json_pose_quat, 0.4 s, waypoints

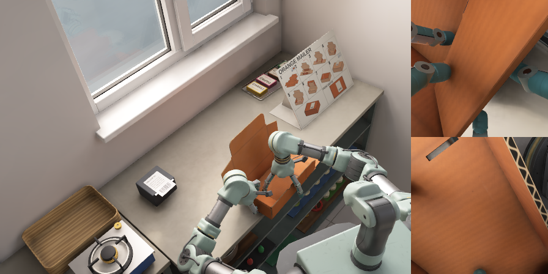R 556 -82 17, -5 -2 -100, -82 58 3, 142, tips 0 -83 146, 70 41 147, -70 41 147. L 535 71 45, 30 -32 -90, -95 2 -32, 65, tips 0 40 146, 34 -21 146, -36 -20 146. Base. Camera -311 405 1291, 70 -17 -70, -35 -93 -13
{"right": {"position": [0.556, -0.082, 0.017], "rotation": [0.025, 0.460, -0.887, -0.002], "gripper": 0.142, "thumb": [0.000, -0.083, 0.146], "index": [0.070, 0.041, 0.147], "middle": [-0.070, 0.041, 0.147]}, "left": {"position": [0.535, 0.071, 0.045], "rotation": [0.002, -0.664, 0.713, -0.226], "gripper": 0.065, "thumb": [0.000, 0.040, 0.146], "index": [0.034, -0.021, 0.146], "middle": [-0.036, -0.020, 0.146]}, "base": [0.000, 0.000, 0.000]}

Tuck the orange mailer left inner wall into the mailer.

{"right": {"position": [0.555, -0.084, 0.003], "rotation": [0.044, 0.453, -0.890, -0.002], "gripper": 0.134, "thumb": [0.000, -0.076, 0.149], "index": [0.070, 0.041, 0.148], "middle": [-0.067, 0.031, 0.149]}, "left": {"position": [0.529, 0.065, 0.036], "rotation": [0.020, -0.677, 0.731, -0.088], "gripper": 0.046, "thumb": [0.000, 0.033, 0.146], "index": [0.025, -0.014, 0.145], "middle": [-0.027, -0.016, 0.145]}}
